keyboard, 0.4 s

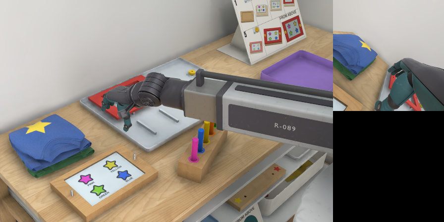R -130 743 1050, -14 96 22, -69 -26 68, 82, tips 15 -1 122, 21 96 121, 4 97 123, -12 97 120, -28 95 101. Base. Camera 842, 2 56 83, 100 -3 0

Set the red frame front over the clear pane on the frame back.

> d11 f8 w89 k2 l1 x1
